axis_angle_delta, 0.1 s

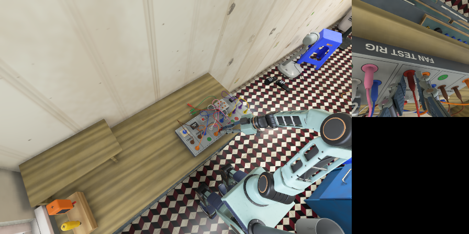R 372 -102 68, 46 43 -77, -65 76 3, 20. Base. Camera 248 396 952, 36 -30 -88, -58 -81 4

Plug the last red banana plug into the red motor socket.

position: -0.4 -0.3 1.1
base: 0.0 0.0 0.0
